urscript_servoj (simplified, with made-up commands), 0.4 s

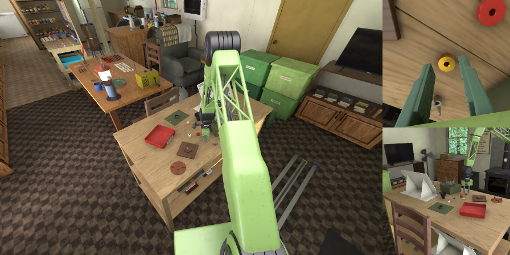R joints 2 55 112 -1 13 -81, 802 -31 23, 0 0 -100, 99 -17 0, 34. Torso joints 816. Base. Head -8 43. Camera 21 183 892, 72 -10 -68, -14 -99 0
servoj([0.0401, 0.9635, 1.9498, -0.0168, 0.2271, -1.4216])
rq_move(172)
set_torso([0.816])
set_base([0.000, 0.000, 0.0000])
set_head([-0.1395, 0.7514])

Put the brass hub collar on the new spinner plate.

servoj([0.0409, 0.9922, 1.9446, -0.0185, 0.2027, -1.4204])
set_head([-0.1417, 0.7514])
